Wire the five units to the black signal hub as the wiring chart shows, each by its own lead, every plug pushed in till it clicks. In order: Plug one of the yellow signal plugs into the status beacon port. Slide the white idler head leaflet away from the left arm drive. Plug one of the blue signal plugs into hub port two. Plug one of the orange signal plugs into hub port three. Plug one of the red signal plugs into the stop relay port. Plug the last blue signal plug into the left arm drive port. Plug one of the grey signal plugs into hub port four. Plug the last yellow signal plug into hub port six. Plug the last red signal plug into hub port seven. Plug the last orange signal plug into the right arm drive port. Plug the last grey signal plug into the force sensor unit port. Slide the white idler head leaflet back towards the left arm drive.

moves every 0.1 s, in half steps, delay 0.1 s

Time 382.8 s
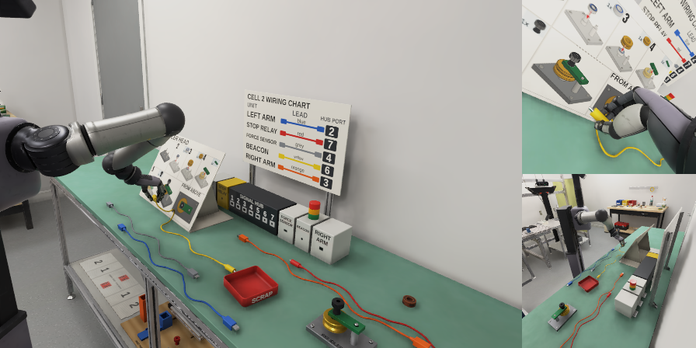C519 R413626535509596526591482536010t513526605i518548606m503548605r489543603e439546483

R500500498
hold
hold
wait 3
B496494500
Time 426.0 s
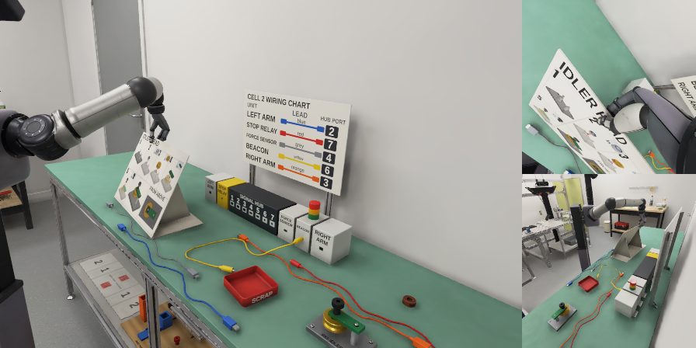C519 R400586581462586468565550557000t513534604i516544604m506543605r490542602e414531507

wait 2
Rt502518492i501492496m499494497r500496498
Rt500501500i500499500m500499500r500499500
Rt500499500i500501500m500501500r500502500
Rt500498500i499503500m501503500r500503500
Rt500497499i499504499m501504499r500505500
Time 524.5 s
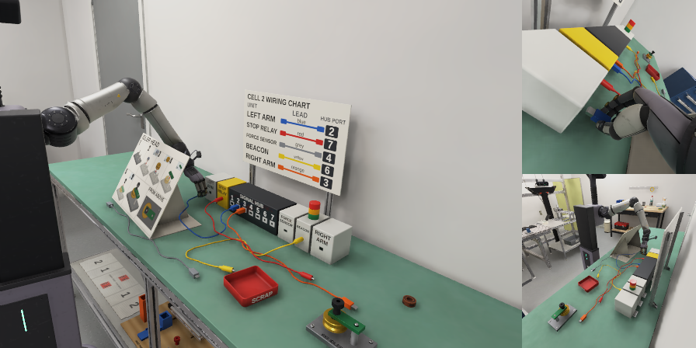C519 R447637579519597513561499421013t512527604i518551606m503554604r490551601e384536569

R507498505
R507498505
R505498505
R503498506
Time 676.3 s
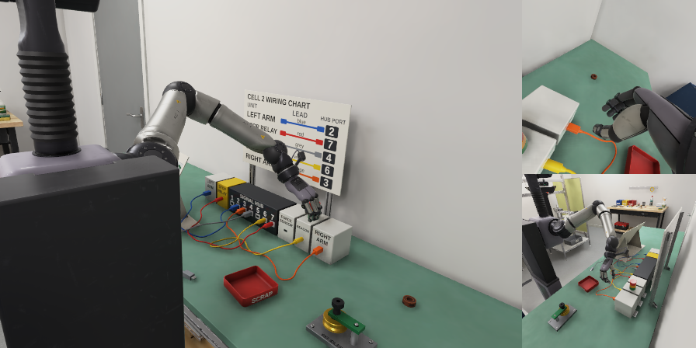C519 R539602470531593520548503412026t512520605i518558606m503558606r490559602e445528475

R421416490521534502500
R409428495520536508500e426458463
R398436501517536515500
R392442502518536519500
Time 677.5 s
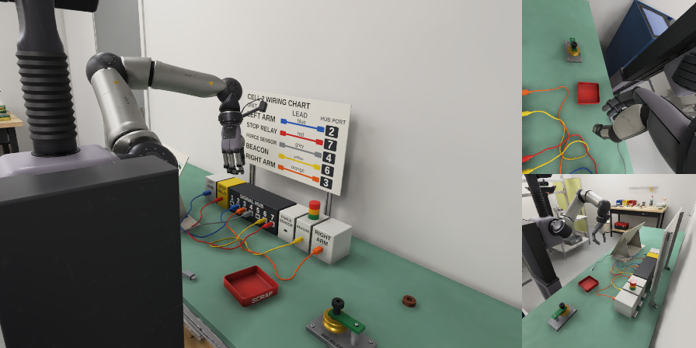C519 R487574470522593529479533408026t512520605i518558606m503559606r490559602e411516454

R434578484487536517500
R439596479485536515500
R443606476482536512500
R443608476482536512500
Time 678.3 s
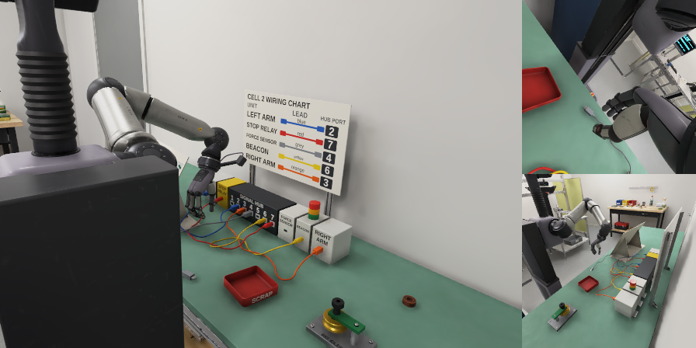C519 R465610462515599500437510423026t512520605i518558606m503559606r490559602e408532464

R449598477482534503500e504560530
R454588480484530503500e503556526
R464566484488524502500
R475546488492516501500
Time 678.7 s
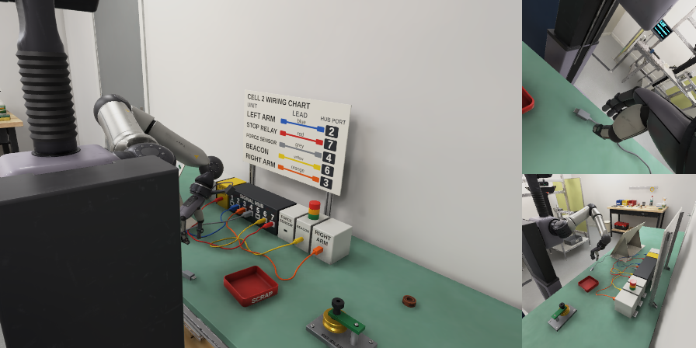C519 R457626459512598487423501436026t512520605i518558606m503559606r490559602e408542469

R486524492
hold
hold
hold
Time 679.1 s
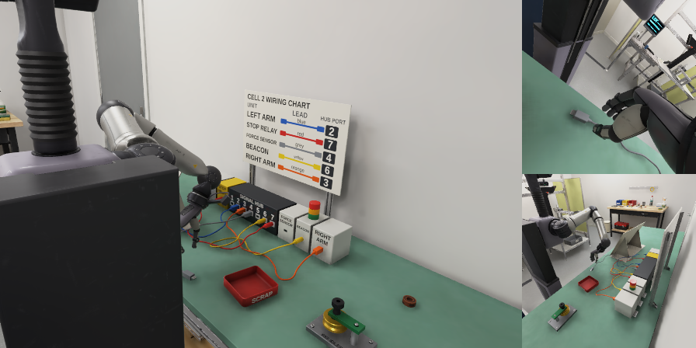C519 R455629458511598485421500438026t512520605i518558606m503559606r490559602e409543470

hold
R500508492500494500500
R503520485500486500500
R503536475500476500500
R504548469500470500500
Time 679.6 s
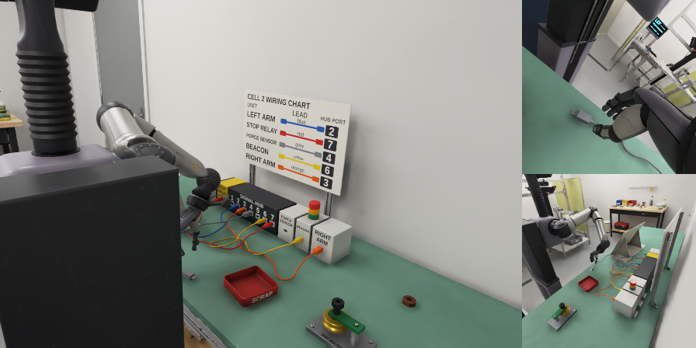C519 R456632456512598486426500433026t512520605i518558606m503559606r490559602e408546470

R502552469500472500500
R501550475500478498500e490540500
R501544486500486498500e492534501
R501538494e496532503
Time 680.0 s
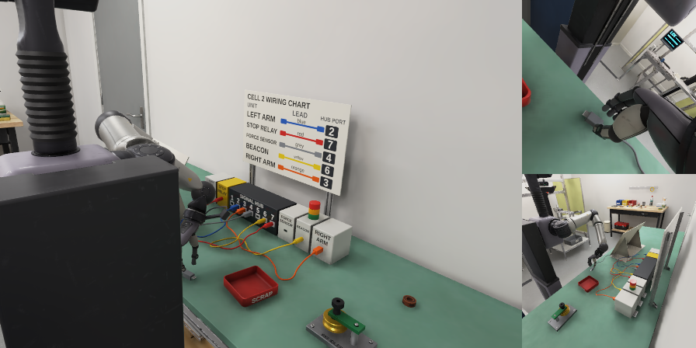C519 R457641452515598488436500423026t512520605i518558606m503559606r490559602e407552470

R500528498
R500520498
R500510498
hold
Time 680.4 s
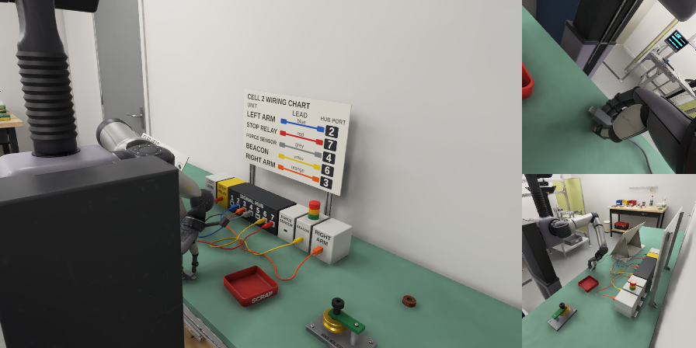C519 R457646452515598488437500422026t512520605i518558606m503558605r490559602e407555471

hold
Rt500505500i500494500m500496500r500495500
Rt500506500m500495500r500494500
Ri500493500r500494500
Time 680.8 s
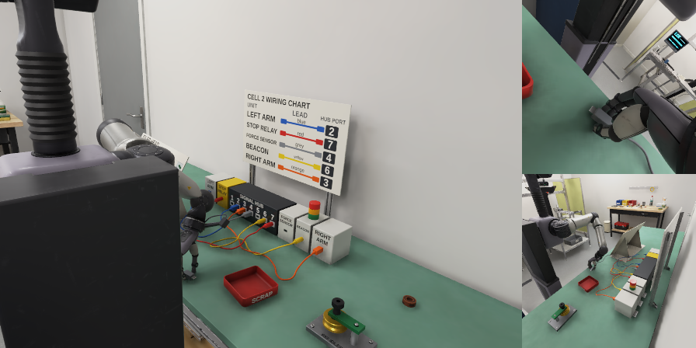C519 R457646451515598488437500422019t512523605i518554606m503556605r490556603e407555471

Rt500505500i500493500m500495500r500494500
Rt500505500m500495500r500494500
Rt500500499i500499499m500495500r500494500
Rt501504498i500494498m500499499r500494500
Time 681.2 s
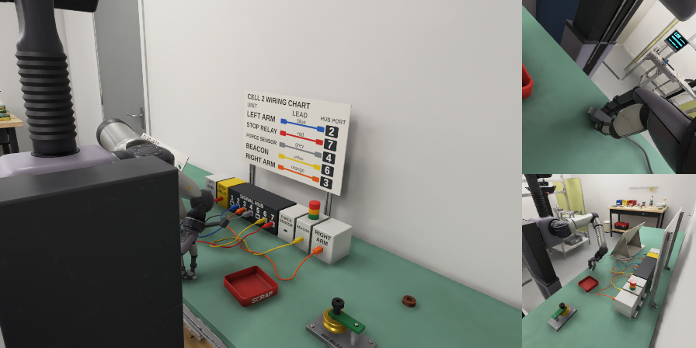C519 R457646451515598488437500422015t512525605i518551607m503552606r489549603e407555471

Rt501512496i499491497m501498498
Rt502519494i499488496m501497498
Rt502520494i499488496r500496498
Rm500497499
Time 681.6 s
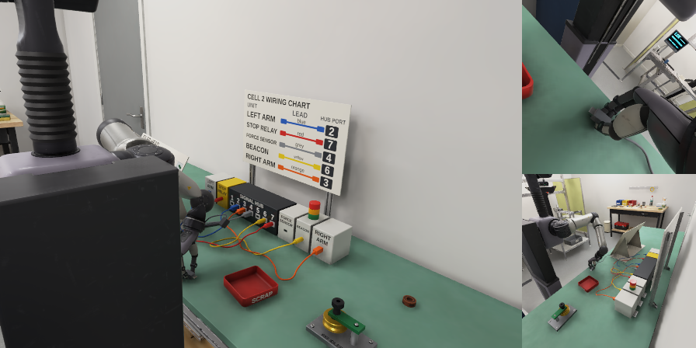C519 R457646452515598488437500422012t513526604i518550606m504552605r489546603e407555471

Ri499487496m500496499
Ri499487495r501497499
hold
hold
R498488498
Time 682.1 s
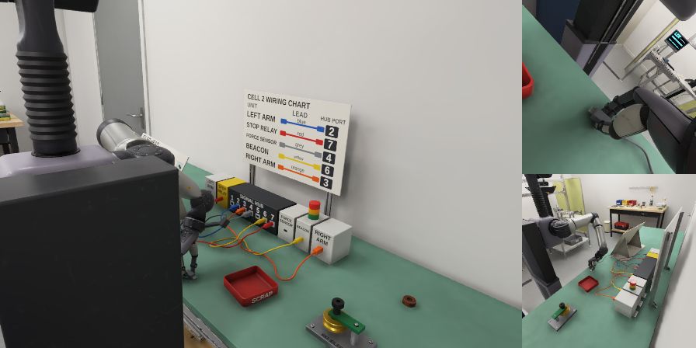C519 R457646452515598488437500422012t513526605i517550606m504551605r489546602e407556471

R498476498
R500456498
R502442498502498500500
R506436501502494502500
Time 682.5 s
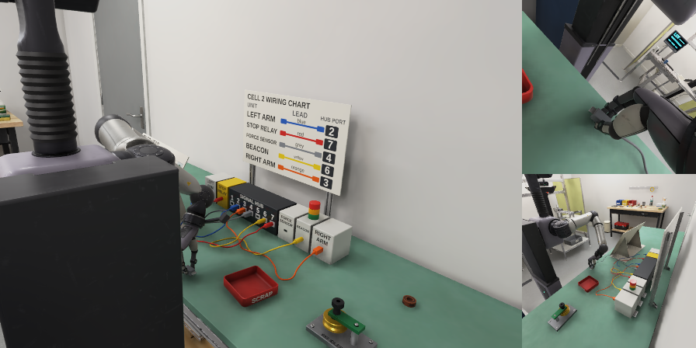C519 R457640452515598488437500422012t513526605i517550606m504551605r490545602e406551470

R511438506504488501500
R523450512506480501500
R532464518510472498500e492486489
R541476523512466498500
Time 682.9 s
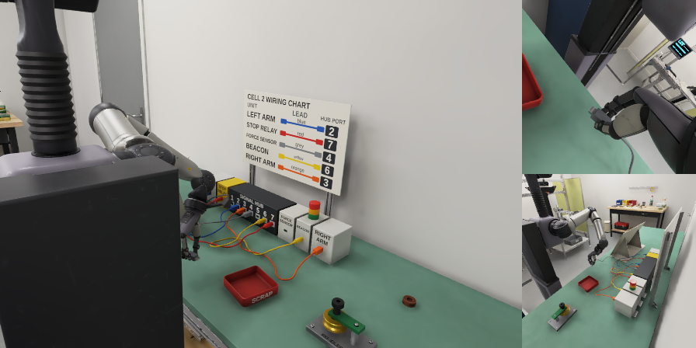C519 R460630454515599494446503416012t513526605i517550606m504551605r490545602e405544467

R545482524512464498500
R545484524511462496500
R545486524511460496500
R546486526513460493500
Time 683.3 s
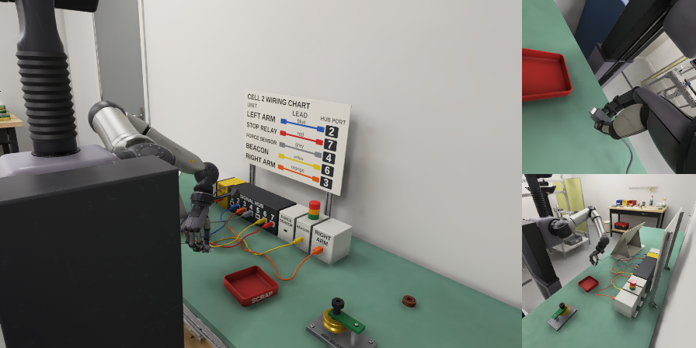C519 R469628459517598504467510406012t513526605i517550606m504551605r490545602e405544467

R546486526513460492500
R548486526513462492500
R548486526512462490500
R548486526512462490500e500500500
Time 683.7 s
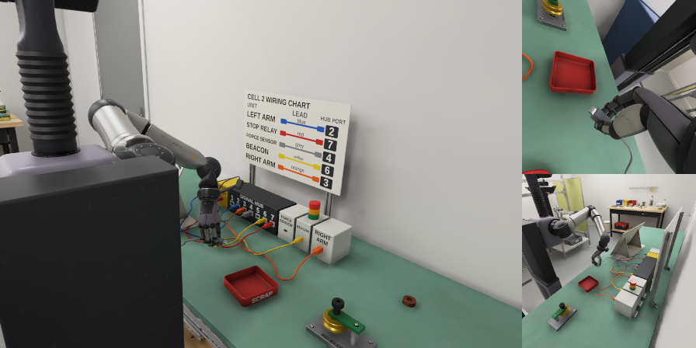C519 R477625464519597516491518402012t513526605i517550606m504551605r490545602e405542467

R546486526512462488500
R546488526510462488500
R548490528508462486500
R551496531503462485500
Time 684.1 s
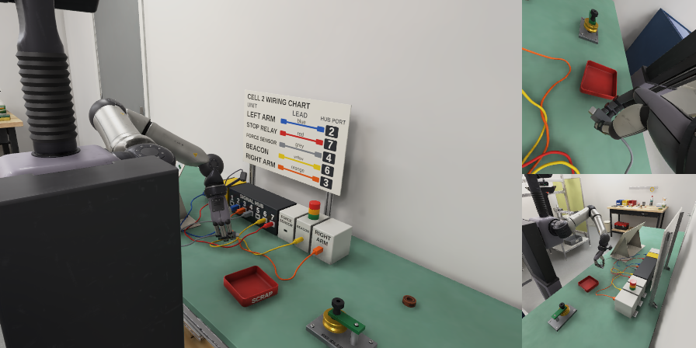C519 R486623470521594527515524404012t513526605i517550606m504551605r490545602e406542468

R552500537501462484500
R552506541497462482500
R551510541495462483500
R548512538493464485500
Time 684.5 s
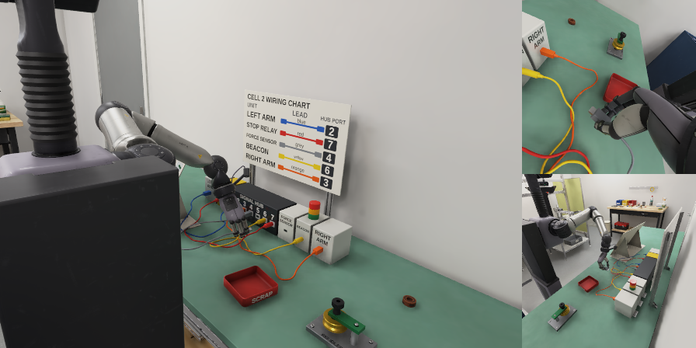C519 R495624477523592531539520410012t513526605i517550606m504551605r490545602e409546470

R543510535493468487500
R533506526494476489500
R523504516497484493500
R512502508
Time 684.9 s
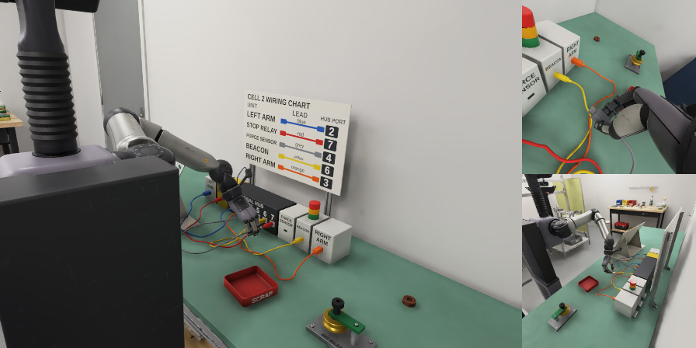C519 R502626482525592531555513417012t513526605i517550606m504551605r490545602e412549473

R504500501500496498500
R500498500
hold
hold
R512498510496496501500e512514508
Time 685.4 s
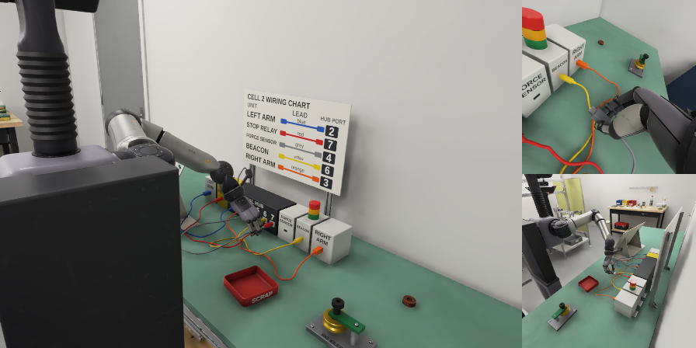C519 R503626483525592531556512418012t513526605i517550606m504551605r490545602e412549473

R529496525488490502500
R551496545481484506500
R566496559475478507500
R573500562473476507500
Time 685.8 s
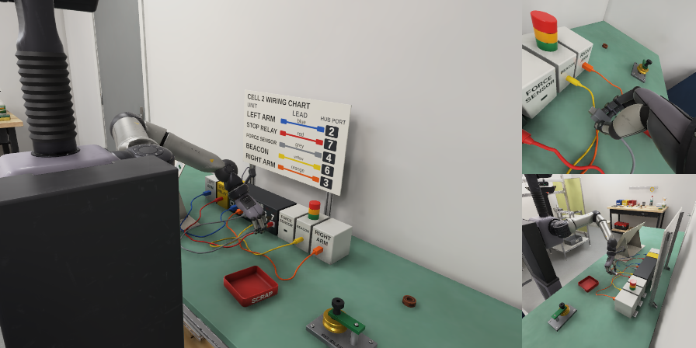C519 R507626487522594527560509420012t513526605i517550606m504551605r490545602e416552476

R568504556475478507500
R548518540483484505500
R531532525491490504500
R515544514
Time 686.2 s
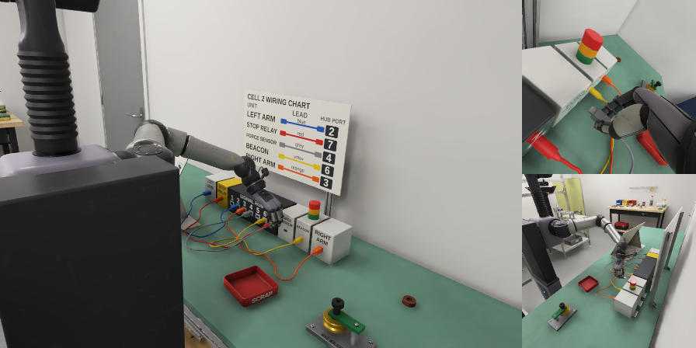C519 R519628497514598513570499429012t513526605i517550606m504551605r490545602e431559481

R507546507
R505538503
R502528502
R502516500
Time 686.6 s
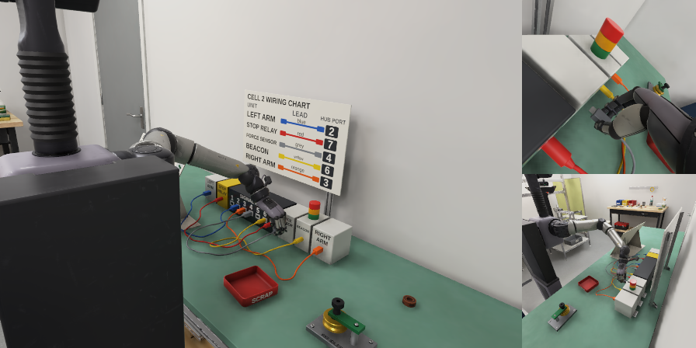C519 R521636499514598513571499430012t513526605i517550606m504551605r490545602e434564482

R500506500
hold
hold
hold
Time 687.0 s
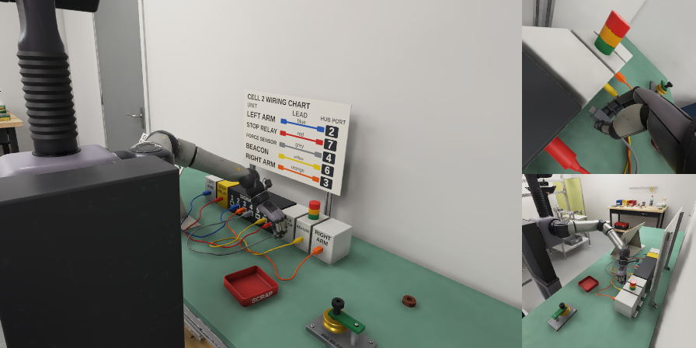C519 R521638499514598513571499430012t513526605i517550606m504551605r490545602e434565482

R500498498502500498500
R502498500503498495500
R505498503503496495500
R507498505
R507498505
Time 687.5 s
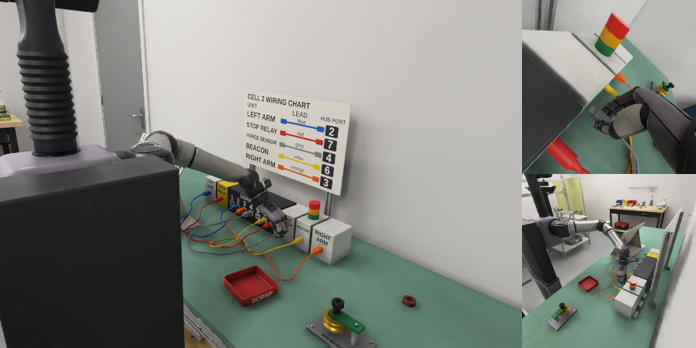C519 R522638500516598515572499431012t513526605i517550606m504551605r490545602e434565482

R507498503
R505498503
R505498503
R505498503
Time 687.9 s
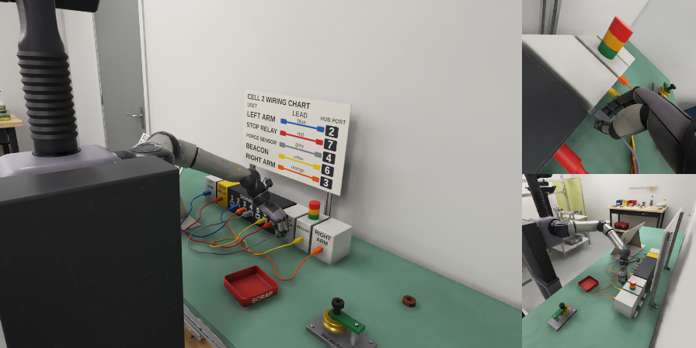C519 R523638500516598514572499431012t513526605i517550606m504551605r490545602e435565482

R505498503
R505498503
R507498505
R507498505
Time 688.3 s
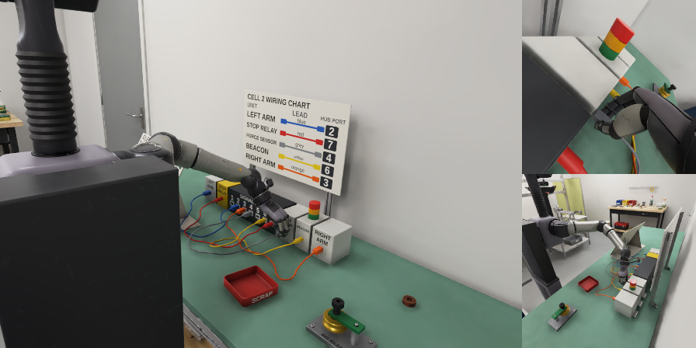C519 R524638501516598514572499431012t513526605i517550606m504551605r490545602e436566482

R500498498
R498498498
hold
hold
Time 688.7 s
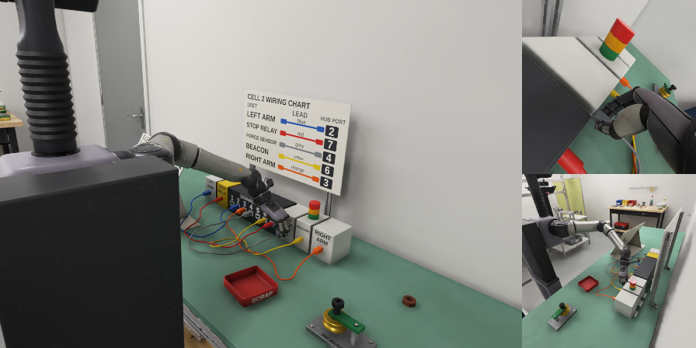C519 R524638501516598514572499431012t512526605i517550606m504551605r490546603e436566482

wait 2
Rt502522492i500486495m500496498
R500498502t503526489i500483493m500494497r500496498
R503496506502500500500t503527489i499482493
R505496507
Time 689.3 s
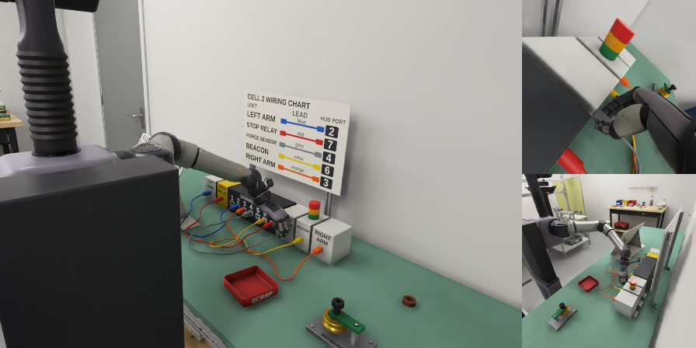C519 R524638501516598514572499431012t513526605i519550606m503550604r489545602e436566482

R506498511
R508498511
R508498511
R510500512
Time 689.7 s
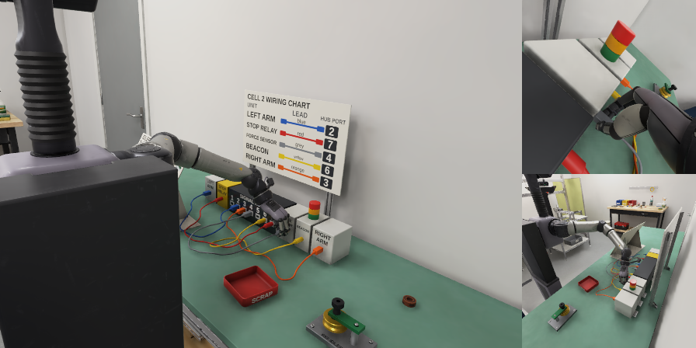C519 R524637502516598515572499431011t510526605i513550606m503550604r489545602e437566482

R510500512
R513500514
R513500516
R513500514
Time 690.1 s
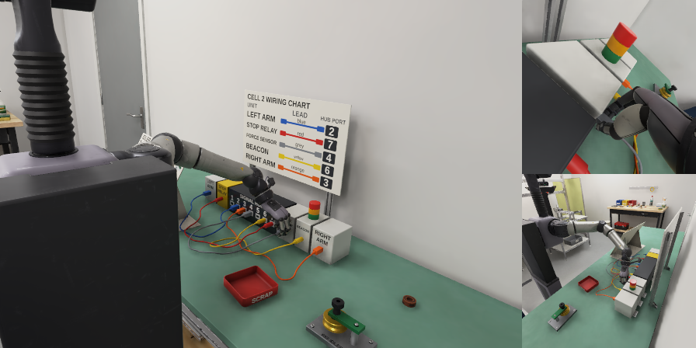C519 R526637503516598515572499431011t510526604i513550606m503550604r489545602e438567482

R513498514
R515498515
R518498519
R518498521
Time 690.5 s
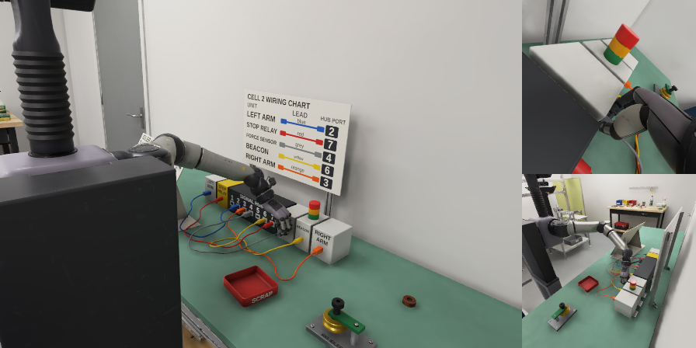C519 R526637503515598514572499430011t509526604i513550606m503550604r488545602e439567482

R503502504500500500500
R502502502502498498500
R503502504
hold
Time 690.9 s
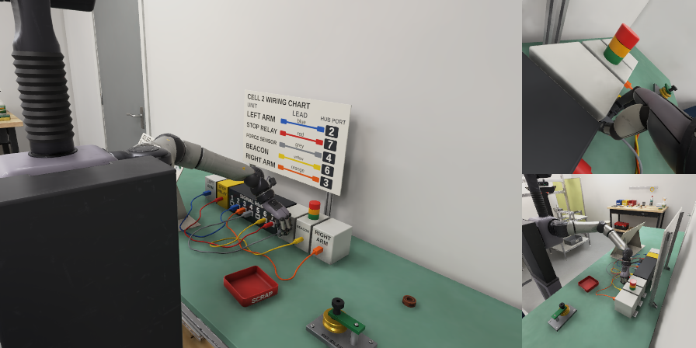C519 R526638503515598514572499430011t509526604i513550606m503550604r488545602e439566482

hold
hold
R500498502
R496498499
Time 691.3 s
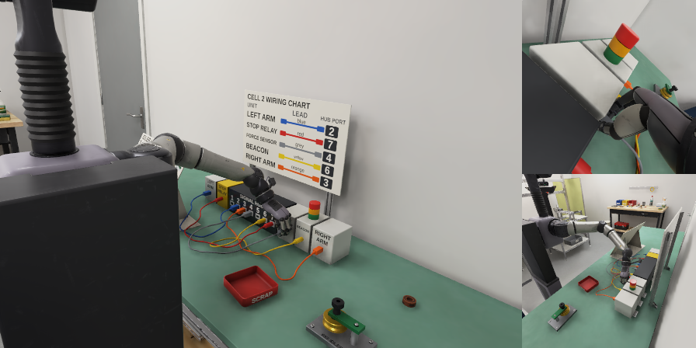C519 R526637503515598514572499431012t510526604i513550606m503550604r489545602e439567482

R493498495
R491496494
Rt504527489r501497499
hold
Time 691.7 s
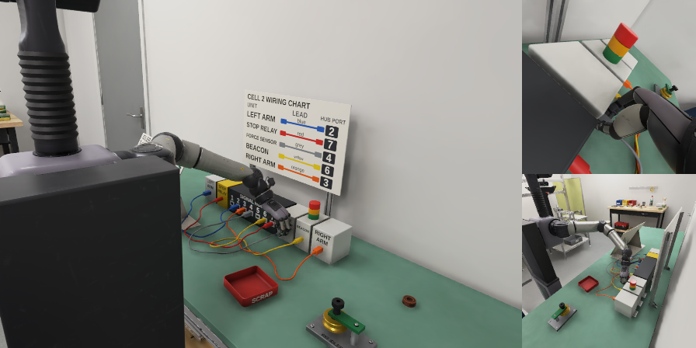C519 R525637503516598515572499431011t512526605i513550606m503550604r489544602e437566482

hold
R497496496500500500500t502527488
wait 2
Rt501527489i503481492
Rt500523491i503482493m500495498
Rt500510497i502493498m500498499r500499500
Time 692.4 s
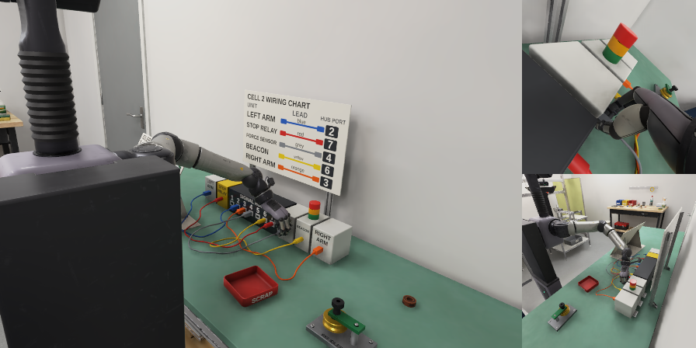C519 R525637503516598515572499431011t511526605i513550606m503550604r489545602e437566482

Rt500499500i500501500m500501500r500501500
Rt500498500i498502500m500502500r500502500
Rt500497500i498503500m500503500r500503500
Rt500497500i499503500m500504500r500504500
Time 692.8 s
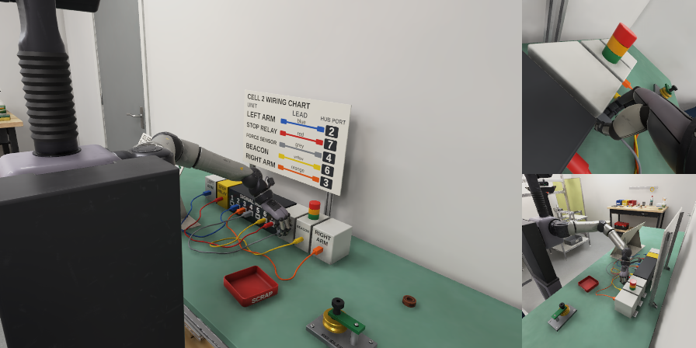C519 R525637502516598515572499431016t512524605i513553606m503552604r489546602e437566482

Rt500496499i501506499m500505500r500508499
Rt501498500i503504499m500503501r500508500
Rr500508500
Ri503500500
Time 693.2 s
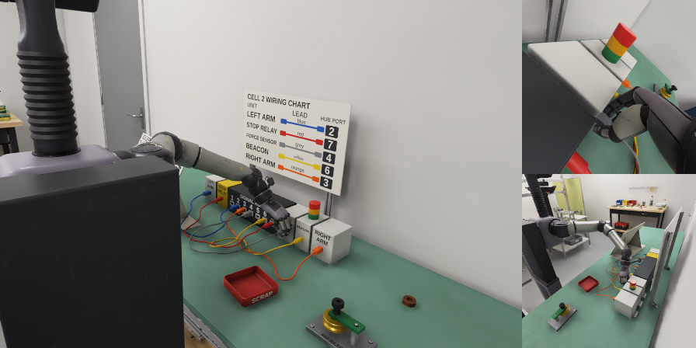C519 R525637502516598515572499431024t512521604i515557605m503557605r489554602e437565482

Rt500499500i502502500m500502500r500504500
R497492496t500495500i501506500m500506500r500507500
R495482495
R493462495
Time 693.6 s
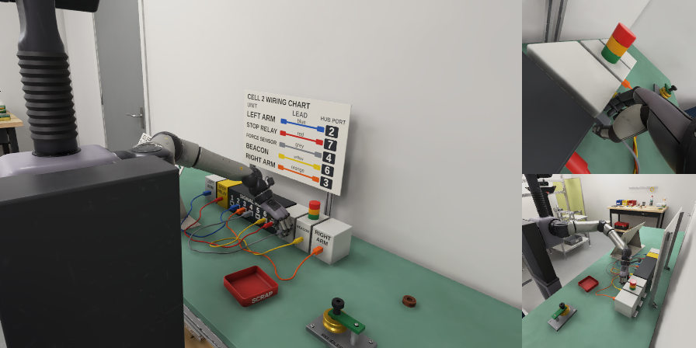C519 R525637502516598515572499431030t512518605i517561606m503560605r489561602e437565482

R493444495
R491428498502496500500
R488416502502492498500i501500500
R480406512505482495500
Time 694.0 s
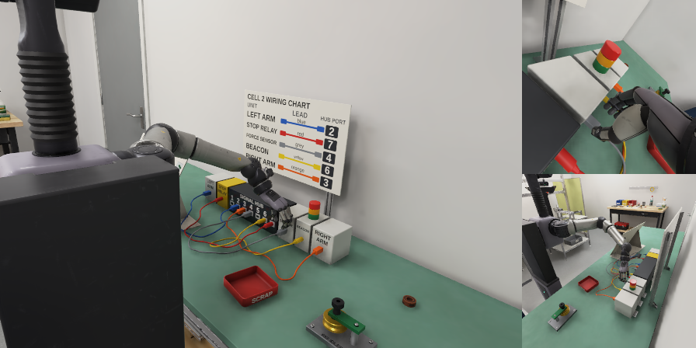C519 R523627502516598516573499432035t512516605i517564605m503563605r489564602e434560482

R471398520507474493500
R464392525506468491500
R461388530508464486500
R459386532508462486500
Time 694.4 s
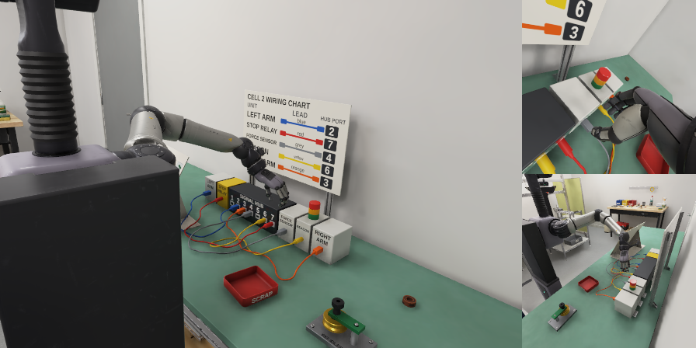C519 R518607507517596523585497447035t512516605i518563606m503563605r489564602e424544477

R459388532507462484500
R457388532507462484500e453440456
R459388532507462484500e457444453
R461394530507464484500
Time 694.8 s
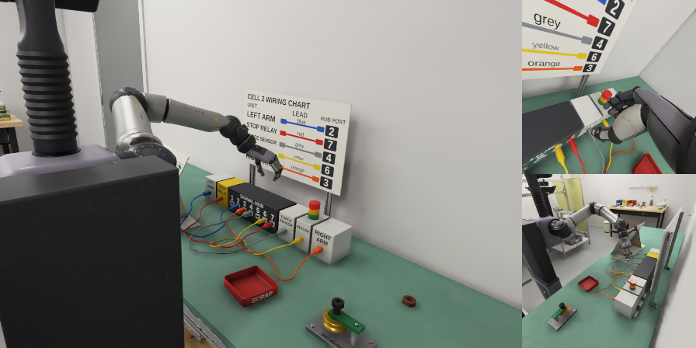C519 R510587513520593532594491468035t512516605i518563606m503563605r489564602e415533469

R464404527507468484500
R472424522506474487500
R481446516504482491500
R489468508
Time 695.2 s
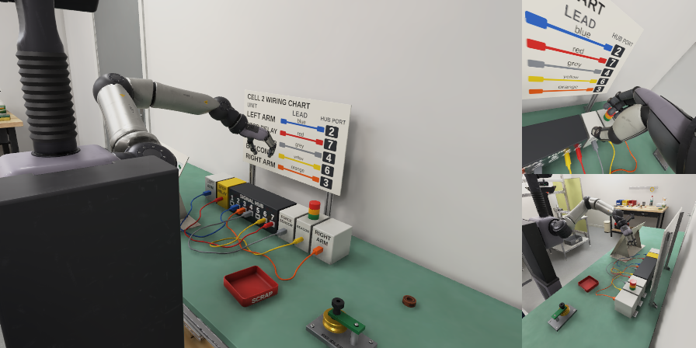C519 R505572518521590538597484484035t512516605i518563606m503563605r489564602e411526463

R494486503502496498500
hold
hold
hold
hold
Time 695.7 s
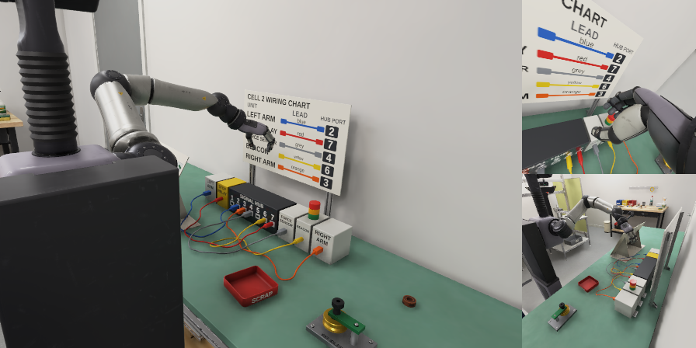C519 R505571519522589539597483486035t512516605i518563606m503563605r489564602e410525462

hold
R499498496
hold
R499498496
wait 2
B503500501
B513500506
B529500513
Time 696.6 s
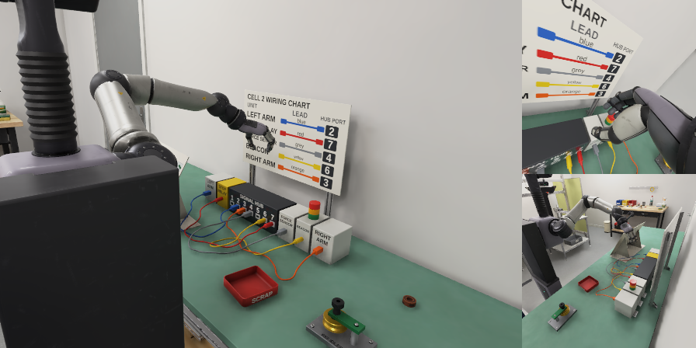C519 R504571519521589539598483486035t512516605i518563606m503563605r489564602e409525463

B543500520
B550500524
B550500523
B541500519
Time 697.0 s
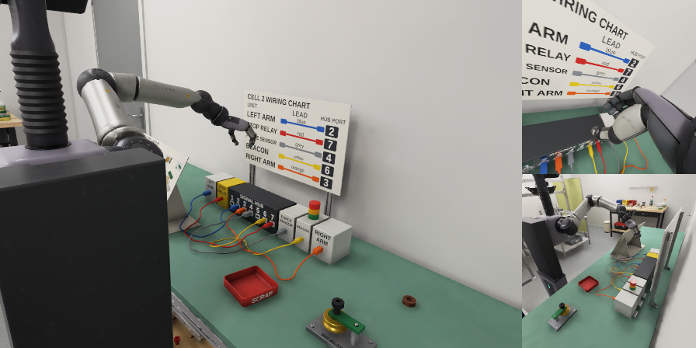C519 R483571538519589540598483492035t512516605i518563606m503563605r489564602e390525477

B527500513
hold
hold
R507498493
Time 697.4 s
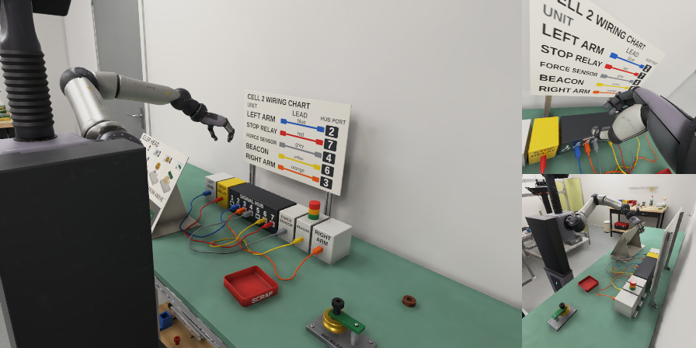C519 R471571547518589541598483495035t512516605i518563606m503563605r489564602e384525481

hold
hold
hold
hold
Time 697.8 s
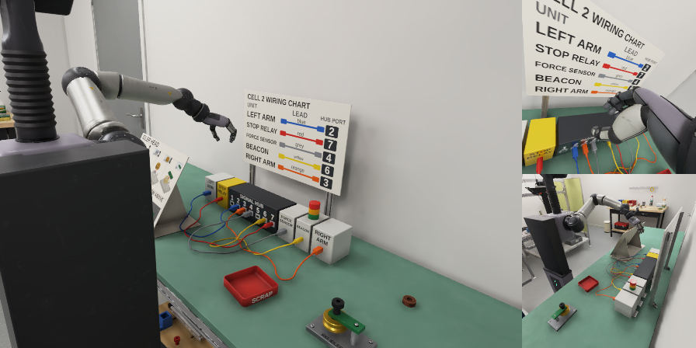C519 R472571546518589541598483495035t512516605i518563606m503563605r489564602e384525481

hold
hold
hold
R489504506500496498500
